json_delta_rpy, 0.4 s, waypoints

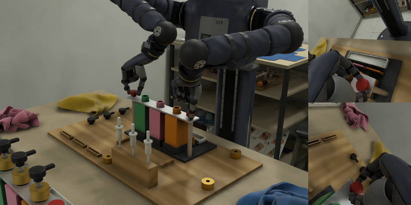R 525 -60 958, 0 1 -100, 24 -97 -1, 10, tips 17 28 124, 16 63 126, 7 45 62, -10 43 56, -22 42 51. L 567 189 957, 0 -1 -100, 77 64 -1, 10, tips 15 -29 124, 15 -64 125, 7 -45 63, -10 -43 56, -22 -42 51. Base. Camera 1445 733 1371, -74 -57 -35, -61 79 0

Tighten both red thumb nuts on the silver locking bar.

{"right": {"position": {"x": -1.3, "y": 0.7, "z": 0.2}, "rotation": {"roll": -0.3, "pitch": 0.4, "yaw": -13.0}, "grip": 0.00, "thumb": {"thumb_x": 4.6, "thumb_y": 36.4, "thumb_z": -16.4}, "index": {"index_x": 7.9, "index_y": -37.5, "index_z": -20.2}, "ring": {"ring_x": -0.2, "ring_y": -0.6, "ring_z": 0.5}, "little": {"little_x": 0.8, "little_y": -1.3, "little_z": 1.2}}, "left": {"position": {"x": -1.2, "y": 1.6, "z": 0.0}, "rotation": {"roll": 0.7, "pitch": 0.2, "yaw": -12.6}, "grip": 0.00, "thumb": {"thumb_x": 4.7, "thumb_y": -36.0, "thumb_z": -16.9}, "index": {"index_x": 7.7, "index_y": 36.3, "index_z": -18.8}, "middle": {"middle_x": 0.0, "middle_y": -0.1, "middle_z": 0.1}, "ring": {"ring_x": -0.1, "ring_y": -0.2, "ring_z": -0.1}, "little": {"little_x": 0.7, "little_y": 1.0, "little_z": 0.7}}, "base": {"forward": 0.1, "left": 0.0, "turn_left": 0.0}}
